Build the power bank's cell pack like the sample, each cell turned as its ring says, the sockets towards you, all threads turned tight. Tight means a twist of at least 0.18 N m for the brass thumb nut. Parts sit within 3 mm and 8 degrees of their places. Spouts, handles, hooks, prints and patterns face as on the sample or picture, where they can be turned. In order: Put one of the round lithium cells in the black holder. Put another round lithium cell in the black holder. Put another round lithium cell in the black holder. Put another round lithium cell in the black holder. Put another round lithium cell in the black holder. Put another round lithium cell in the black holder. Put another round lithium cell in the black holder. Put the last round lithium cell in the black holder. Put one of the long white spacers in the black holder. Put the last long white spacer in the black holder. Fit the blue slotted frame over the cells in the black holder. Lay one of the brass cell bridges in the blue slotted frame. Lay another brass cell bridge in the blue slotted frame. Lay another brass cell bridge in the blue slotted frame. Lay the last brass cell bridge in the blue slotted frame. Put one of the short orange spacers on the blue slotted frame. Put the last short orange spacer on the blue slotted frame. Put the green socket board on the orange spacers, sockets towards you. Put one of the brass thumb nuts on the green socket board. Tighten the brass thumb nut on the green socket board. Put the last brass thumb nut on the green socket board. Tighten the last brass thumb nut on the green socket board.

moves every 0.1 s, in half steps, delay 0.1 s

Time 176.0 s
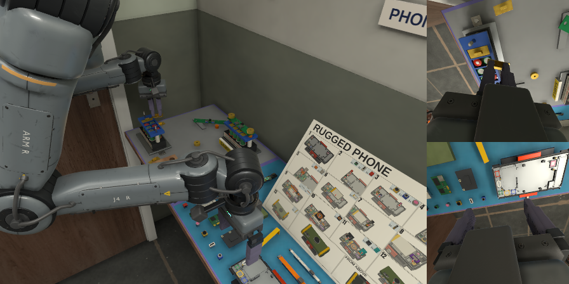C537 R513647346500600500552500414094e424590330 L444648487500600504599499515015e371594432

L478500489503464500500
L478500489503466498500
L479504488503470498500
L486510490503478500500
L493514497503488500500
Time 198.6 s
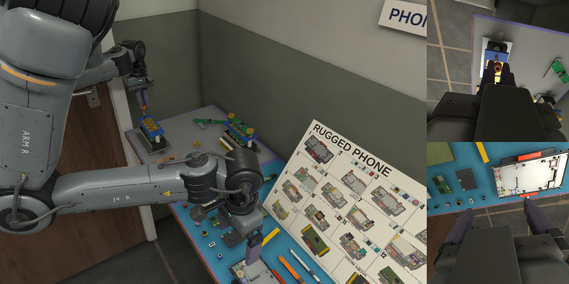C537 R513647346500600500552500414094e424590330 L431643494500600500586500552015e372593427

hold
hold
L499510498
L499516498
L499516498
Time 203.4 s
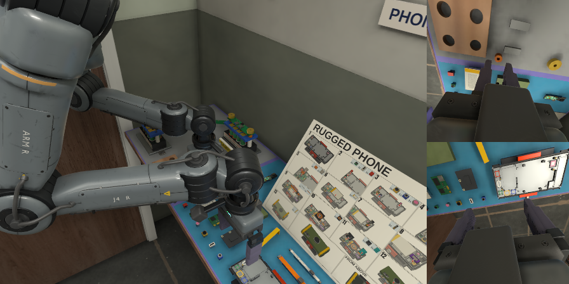C537 R513647346500600500552500414094e424590330 L492667421500600500586500552025e405598439

L500502500
L500514500
L500528500
L500534500
L498532501
L500518500
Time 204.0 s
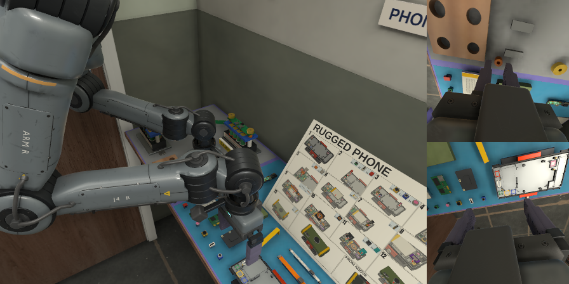C537 R513647346500600500552500414094e424590330 L492672421500600500586500552025e406598438

hold
hold
L500500500500500500487
hold
hold
hold
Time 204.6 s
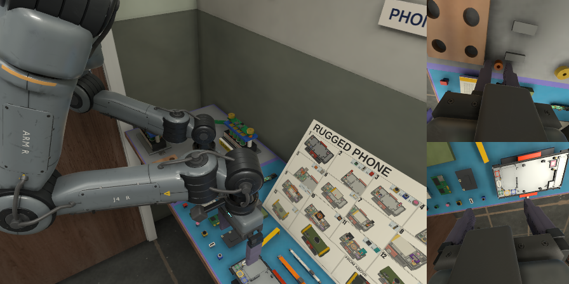C537 R513647346500600500552500414094e424590330 L492675421500600500586500552025e406598437

hold
hold
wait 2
L500484503
L497466510
L485458535
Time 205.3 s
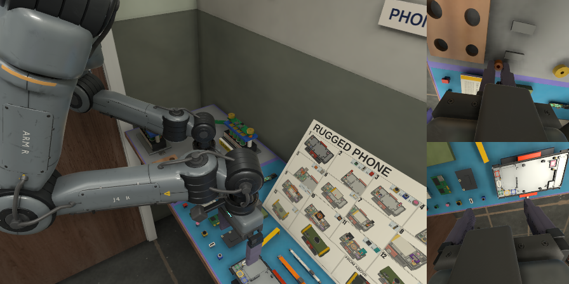C537 R513647346500600500552500414094e424590330 L492672422500600500586500552015e406598437

L473456563
L462458581
L457460584
L449460580
L442458578
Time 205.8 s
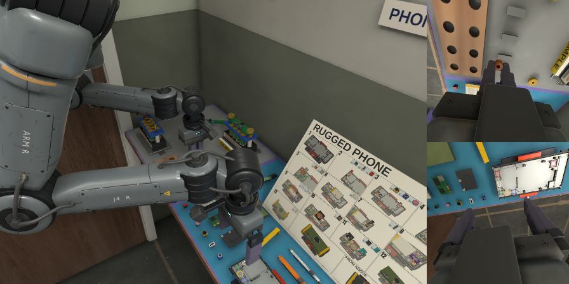C537 R513647346500600500552500414094e424590330 L483660441500600500586500552015e395599444

L435458571
L430460564e434490490
L425460560
L420460554
L420466547
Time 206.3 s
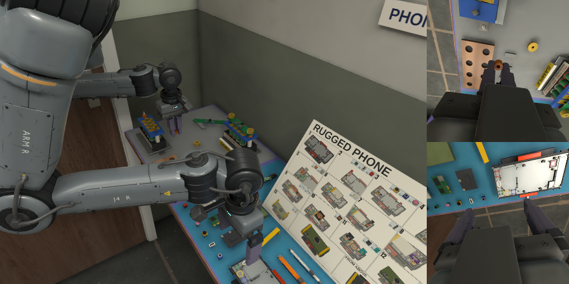C537 R513647346500600500552500414094e424590330 L463648459501600500586500552015e376596442

L422474538
L440488526
L462500515
L483502507
hold
